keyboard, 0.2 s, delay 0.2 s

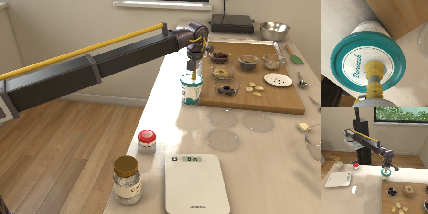R 136 517 976, 0 100 0, 84 0 -55, 40. Camera 629, 0 56 83, 100 0 0

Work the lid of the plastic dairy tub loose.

> d9 r10 s1 j3
